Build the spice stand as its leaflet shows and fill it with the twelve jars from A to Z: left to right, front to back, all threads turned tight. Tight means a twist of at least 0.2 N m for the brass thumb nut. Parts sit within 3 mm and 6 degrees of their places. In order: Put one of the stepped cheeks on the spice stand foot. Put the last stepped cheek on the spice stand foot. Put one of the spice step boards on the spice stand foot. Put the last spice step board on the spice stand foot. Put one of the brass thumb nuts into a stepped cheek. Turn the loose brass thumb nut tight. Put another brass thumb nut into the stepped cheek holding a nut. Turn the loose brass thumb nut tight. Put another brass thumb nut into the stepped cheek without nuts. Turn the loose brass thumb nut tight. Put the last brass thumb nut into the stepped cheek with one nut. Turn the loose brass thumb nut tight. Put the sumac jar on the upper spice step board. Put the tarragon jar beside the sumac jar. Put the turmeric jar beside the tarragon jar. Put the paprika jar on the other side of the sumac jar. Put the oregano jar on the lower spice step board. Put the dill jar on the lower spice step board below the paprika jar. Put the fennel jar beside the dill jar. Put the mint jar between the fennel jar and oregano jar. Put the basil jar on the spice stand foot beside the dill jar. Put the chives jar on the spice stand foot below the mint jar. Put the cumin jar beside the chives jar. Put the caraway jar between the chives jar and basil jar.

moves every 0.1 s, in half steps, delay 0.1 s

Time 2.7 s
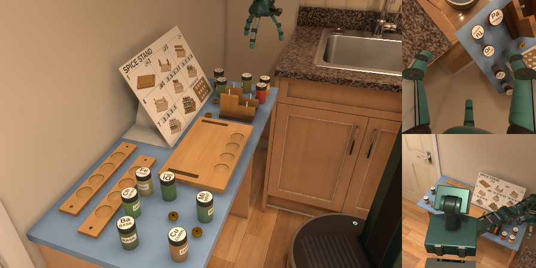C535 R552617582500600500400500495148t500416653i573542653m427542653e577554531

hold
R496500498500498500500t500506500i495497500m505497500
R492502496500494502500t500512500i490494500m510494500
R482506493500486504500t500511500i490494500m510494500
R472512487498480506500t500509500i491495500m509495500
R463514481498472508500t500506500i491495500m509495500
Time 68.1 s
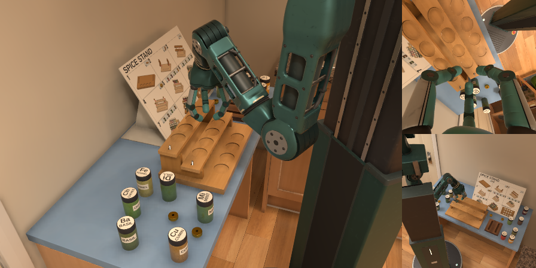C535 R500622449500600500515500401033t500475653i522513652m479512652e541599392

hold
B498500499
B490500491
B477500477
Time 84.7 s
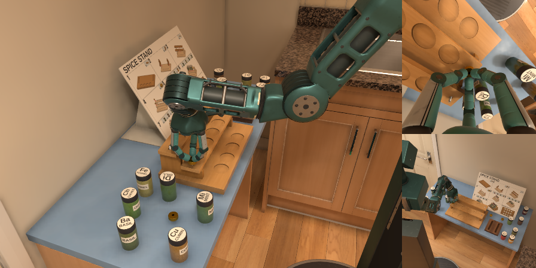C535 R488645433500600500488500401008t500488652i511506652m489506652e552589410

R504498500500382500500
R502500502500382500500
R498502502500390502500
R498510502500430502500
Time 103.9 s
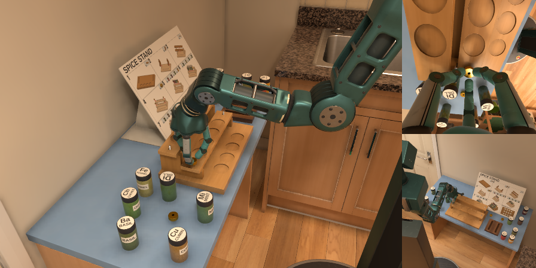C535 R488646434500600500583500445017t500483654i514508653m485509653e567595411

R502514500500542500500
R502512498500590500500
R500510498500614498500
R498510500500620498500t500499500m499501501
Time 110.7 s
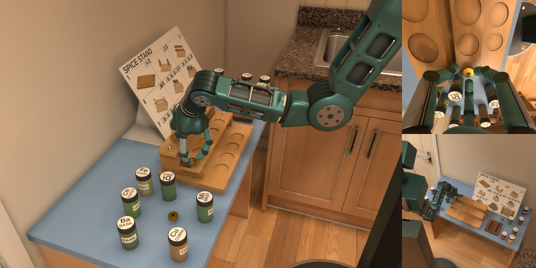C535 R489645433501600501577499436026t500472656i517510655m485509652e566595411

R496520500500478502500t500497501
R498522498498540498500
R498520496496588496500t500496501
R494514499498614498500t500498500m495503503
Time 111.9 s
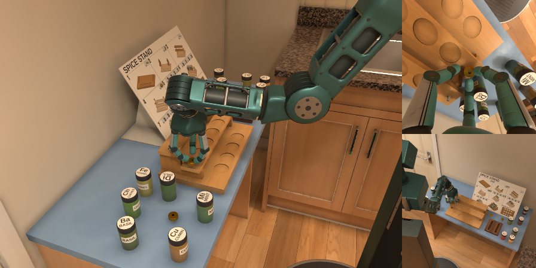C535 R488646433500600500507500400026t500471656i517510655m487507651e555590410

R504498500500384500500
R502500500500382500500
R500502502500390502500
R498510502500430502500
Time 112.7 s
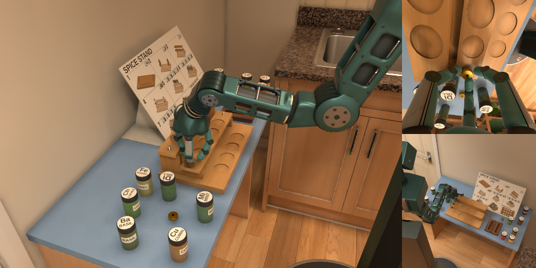C535 R489647433500600500565500424022t500472656i517510655m491505649e565595410

R494508501500620498500t500498500m496502502
R496508502500622498500m497502502
R498504504502614498500
R500496504502576498500
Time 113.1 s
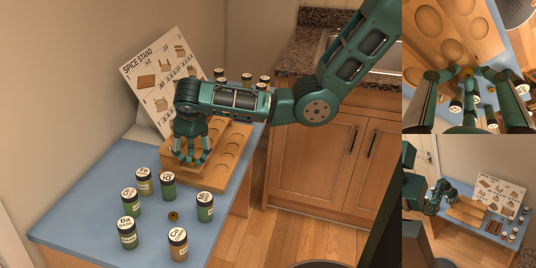C535 R488647433499600499490499401022t500470656i517510655m492505647e553589410

R500488504502526498500
R500488502502462498500
R500492500500412498500
R504498500500388500500
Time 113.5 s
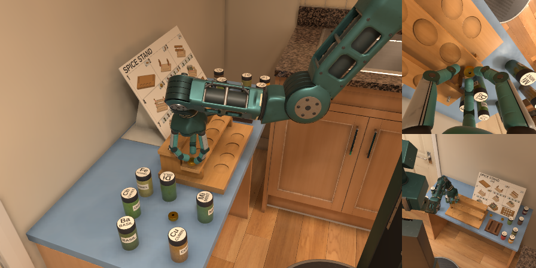C535 R488646433500600500497500400025t500470656i517510655m489506650e552589410

R504500500500384500500
R502500500500382500500
R498502502500390502500
R498510502500430502500
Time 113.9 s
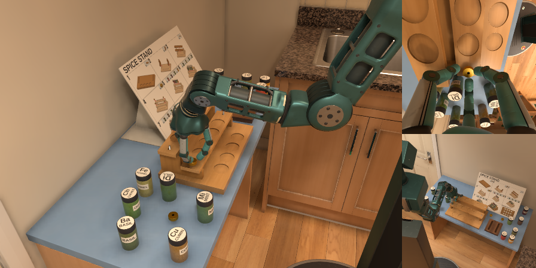C535 R489645433501600500577499436023t500473656i517510655m489507650e566595411

R498520500500478502500
R498520498498540498500
R496516496498588498500
R492510499498614498500t500497501m497502502
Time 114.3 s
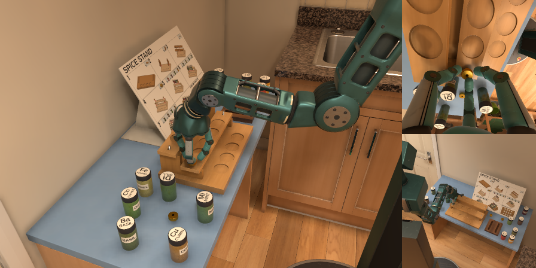C535 R489647433500600500572500431021t500474655i517510655m491505648e567595411

R494508501500620498500t500501500m495503503
R498506502500622498500t500499500m498501502
R500502502502614498500t500499500
R500494504502576498500
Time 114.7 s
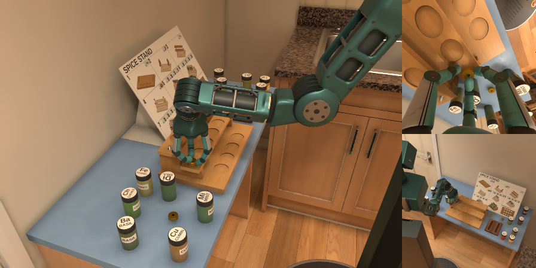C535 R489648433499600499490499401021t500471656i517510655m493504647e553589410

R498486502502526498500
R500488502502462498500
R502494500500412498500
R504498500500388500500
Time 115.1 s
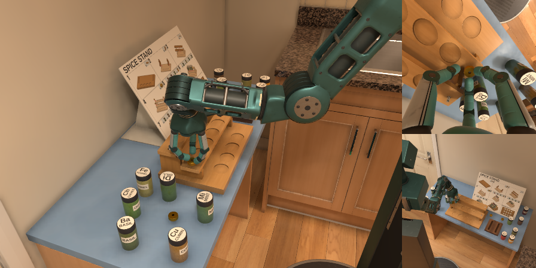C535 R488646433501600500496500400023t500471656i517510655m491505649e552589410

R502498500500384500500
R502500500500382500500
R500502502500390502500
R498500502500428502500
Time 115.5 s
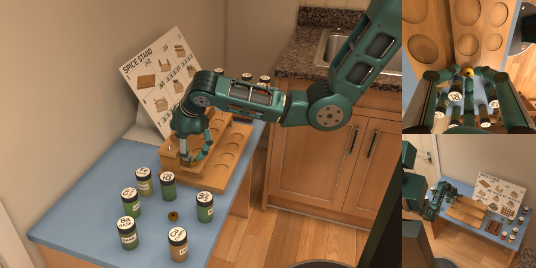C535 R489646433501600500577499436021t500473656i517510655m491505649e566595411

R496500500500470502500t500497501
hold
hold
R496514500t500496501
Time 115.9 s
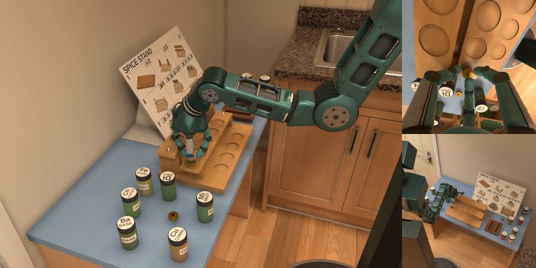C535 R489645433500600501584501446021t500474656i517510655m491505649e568595411

R496522500498508498500
R500522498498546498500
R498520498498590496500t500496501
R492510501498614498500
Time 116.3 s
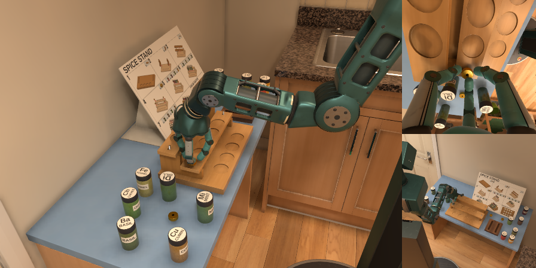C535 R489647433499600500565501424021t500473656i517510655m492504647e565595410

R494506503500620498500t500501500m497502502
R498504502500620498500t500500501m498501501
R500502502502614498500m497502502
R500494502502574498500t500499500
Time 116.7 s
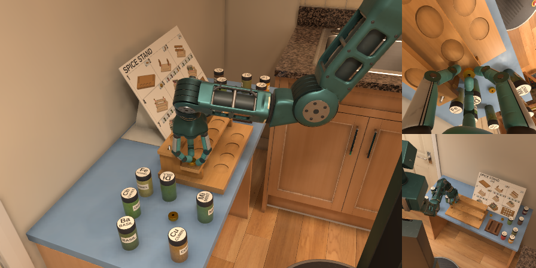C535 R488648433499600499489499401020t500472657i518510655m494504646e552589410

R498486502502524498500
R498486500500462498500i500500501
R502492500500414498500i500500501
R506498499500388500500i501500500
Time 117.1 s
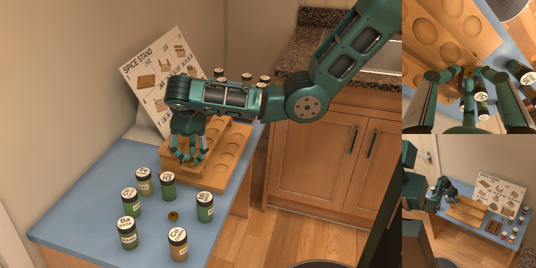C535 R488646433501600500506499400022t500472656i518510655m491505648e555590410

R504500500500382500500
R500500500500382500500
R498502502500390502500
R498510502500428502500
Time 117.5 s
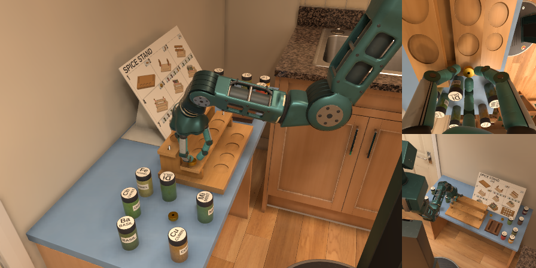C535 R489645433501600500577499436021t500474655i518510655m491505648e566595411

R498520500500478502500
R498520498498542500500
R496516498498588498500
R492508501498614498500
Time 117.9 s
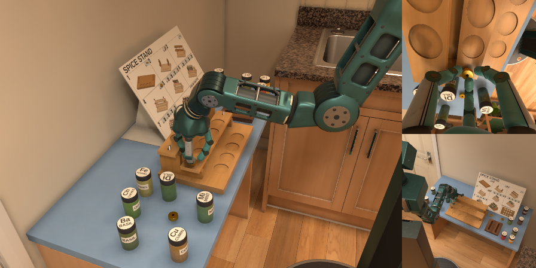C535 R489647433499600500572501431020t500475655i518510655m492505647e567595411

R494506501500620498500t500498501m498501502
R498504502502622498500t500499500m498501502
R500500502502614498500m498501502
R500492502502574498500
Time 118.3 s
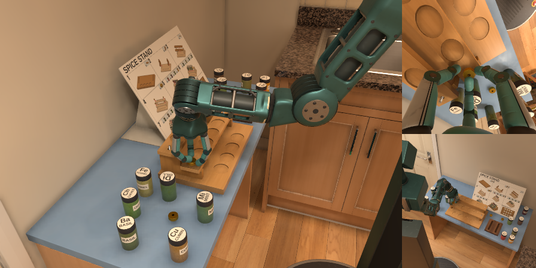C535 R488648433500600500489500401021t500472656i518511655m494503646e552589410

R500486502502524498500
R500488502500462498500
R502494500500414500500
R504498500500388500500
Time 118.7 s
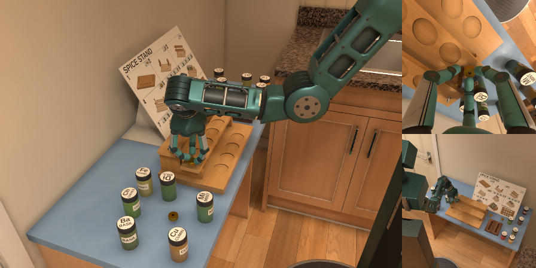C535 R488646433500600500506500400022t500472656i518511655m492504647e555590410

R504498500500382500500
R502500502500382500500
R500502502500390502500
R498510502500430502500
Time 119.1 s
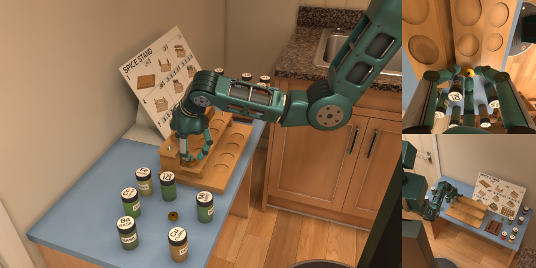C535 R489646434501600500577499436020t500474655i518511655m492504647e566595411

R496518500500480502500t500497501
R496520498498540500500
R496516496498588498500t500495501
R492508499498614498500t500496501
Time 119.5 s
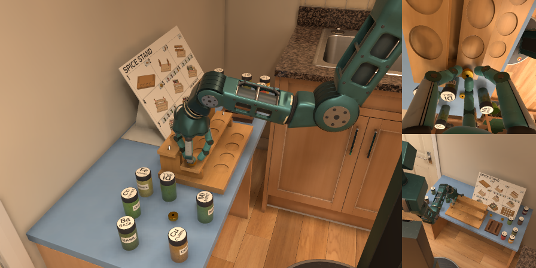C535 R489648433499600500565501424020t500474655i518511655m493504646e565595410

R494506501500620498500t500498500m498501501
R498504502500620498500t500499500
R500500502502614498500
R500492502502576498500m497501502
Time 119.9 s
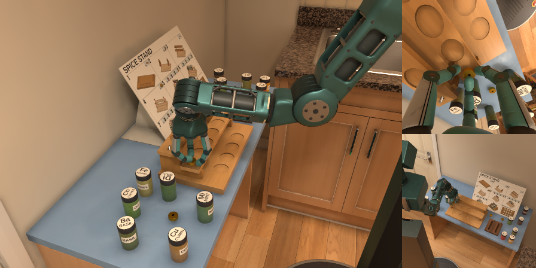C535 R488648433499600499490499401021t500472656i518511655m494503645e552589410

R500484502502524498500m498501502
R500486500500462498500
R502494500500414498500
R504500500500388500500
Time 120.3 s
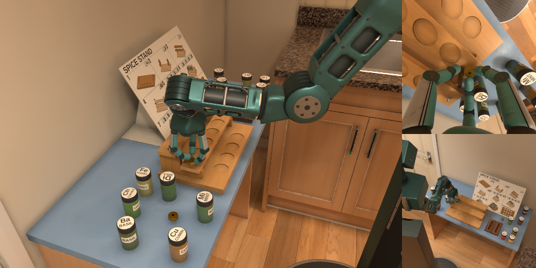C535 R488646433501600500496500400022t500472656i518511655m492504647e552588410

R504500500500382500500
R502500500500382500500
R498502502500390502500
R498510502500428502500
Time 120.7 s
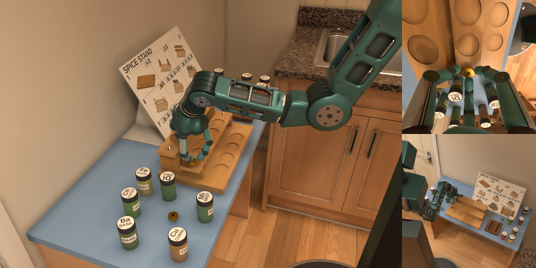C535 R489646433501600501577499436020t500474655i518511655m492504647e566595411

R496518500500478502500t500497501
R496520498498540500500
R496516496498588498500
R494508499498614498500
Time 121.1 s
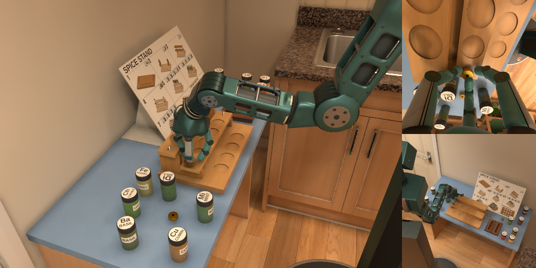C535 R489648433499600500565501424019t500474655i518511655m494504646e565595410

R494506503500622498500m498501502
R498504504500622498500m498501502
R500500504502614498500
R500492502502574498500m498501502
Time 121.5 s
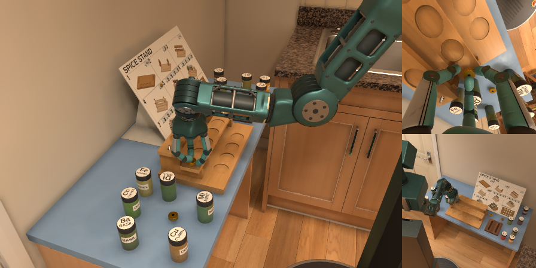C535 R488648433499600499489499401020t500472656i518511655m495503645e552589410

R500486500502524498500
R500488500500462498500
R502494500500412498500
R504498500500388500500
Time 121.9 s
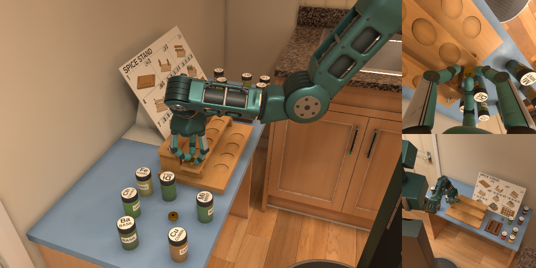C535 R488646433501600500507499400021t500472656i518511655m494504646e555590410

R504498500500384502500
R502500502500382500500
R500502502500390500500
R498510502500428502500
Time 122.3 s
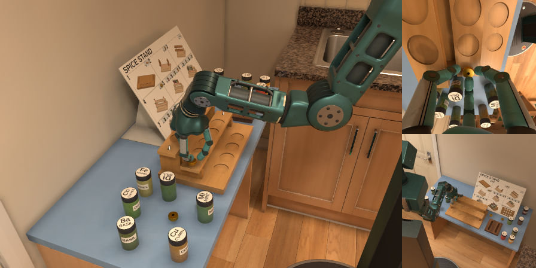C535 R489646433501600500577499436020t500474655i518511655m494504646e566595411

R496518500500478502500t500496501
R496520498498540500500
R496516496498588498500t500495501
R492508499498614498500
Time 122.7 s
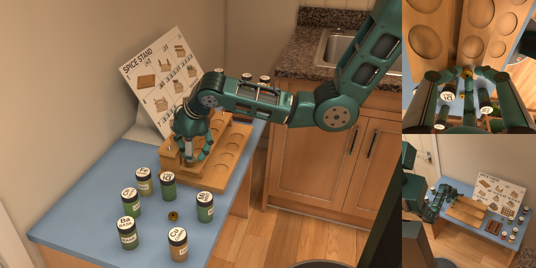C535 R489648433499600500572501431019t500475655i518511655m494504646e567595411

R494504503500620498500t500499500m498501501
R498504502500622498500t500500501
R500500502502614498500m497502502
R502492502502576498500
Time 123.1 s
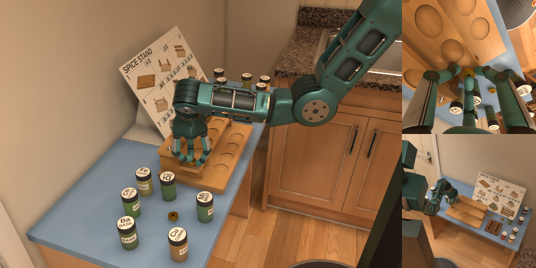C535 R488648433500600499489499401020t500472656i518511655m495503644e552589410

R500484502502524498500
R500486500500460498500
R500494500500412500500
R504500500500388500500
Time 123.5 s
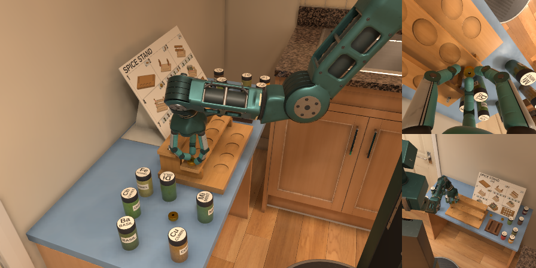C535 R488646433500600500506499400022t500472657i518511655m493504646e555590410

R504498502500384500500
R502498500500382500500
R498500502500390502500
R498502502500428502500
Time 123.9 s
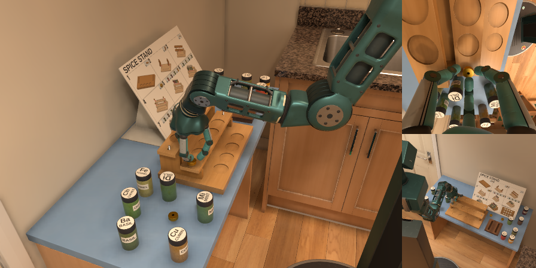C535 R489646433501600500577499436020t500474656i518511655m493504646e566595411

Rt500497500
Rt500496501
hold
R496502498500500500500
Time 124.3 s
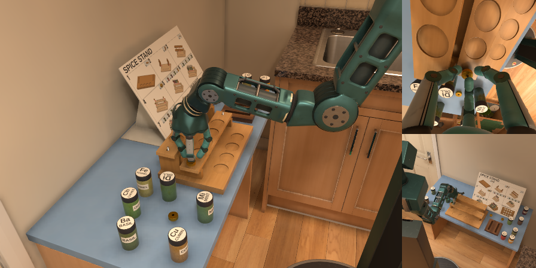C535 R489646434500600501584500446020t500475656i518511655m493504646e568595411

R496510498
R496520498500508498500
R498520498498546498500t500495501
R496514500498590498500t500495501
